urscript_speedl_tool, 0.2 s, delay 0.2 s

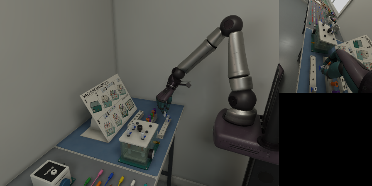R 142 515 938, 0 100 0, -79 0 -62, 1, tips 15 36 124, 16 59 126, 7 44 69, -10 40 60, -21 40 55. Base. Camera 643, 0 39 92, 100 1 0

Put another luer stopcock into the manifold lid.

speedl(in_tool([0.093, 0.204, -0.065, -0.03, 0.00, -0.03]), a=5)
rq_move(255)
set_thumb([0.000, 0.000, 0.000])
set_index([0.000, 0.000, 0.000])
set_middle([0.000, 0.000, -0.008])
set_ring([0.000, 0.004, -0.007])
set_little([-0.001, 0.004, -0.005])
set_base([0.000, 0.000, 0.00])
